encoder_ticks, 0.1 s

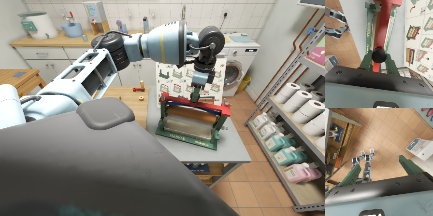R joints 14 116 21 131 121 -85 46, 306 -344 328, -1 0 -100, 0 -100 0, 110. L joints 112 43 -86 96 -85 97 166, 502 231 246, -2 0 -100, 92 39 -2, 37. Torso joints 473. Base. Head 45 46. Camera 125 56 575, 50 49 -72, 70 -71 0
2211,3370,2288,3541,3427,1078,2566,110,3325,2539,1067,3140,1083,3156,3938,37,473,0,0,2048,2555,2569

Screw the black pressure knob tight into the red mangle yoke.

2209,3371,2288,3540,3427,1079,2566,110,3326,2540,1065,3142,1079,3152,3676,34,473,0,0,2048,2553,2570
